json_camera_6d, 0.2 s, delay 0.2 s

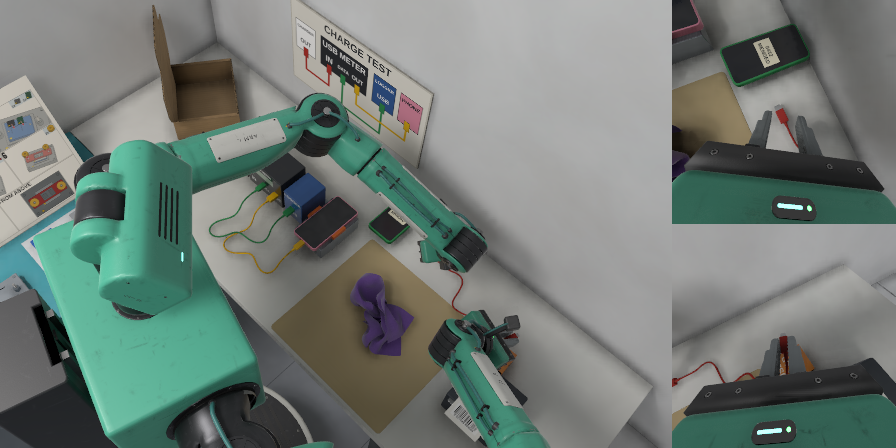R 351 231 1296, 68 7 73, 43 77 -47, 12. L 223 53 1452, -12 2 99, 98 -15 13, 36. Base. Camera 1301, 2 -54 -84
{"right": {"position": [0.351, 0.231, 1.296], "rotation": [0.600, -0.631, -0.492, 0.427, 0.772, -0.470], "gripper": 0.012}, "left": {"position": [0.223, 0.053, 1.452], "rotation": [-0.150, -0.989, -0.003, 0.981, -0.149, 0.125], "gripper": 0.036}, "base": [0.000, 0.000, 0.000]}

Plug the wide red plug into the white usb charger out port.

{"right": {"position": [0.351, 0.231, 1.296], "rotation": [0.600, -0.631, -0.492, 0.427, 0.773, -0.470], "gripper": 0.000}, "left": {"position": [0.223, 0.054, 1.458], "rotation": [-0.256, -0.966, -0.020, 0.947, -0.255, 0.194], "gripper": 0.032}, "base": [0.000, 0.000, 0.000]}
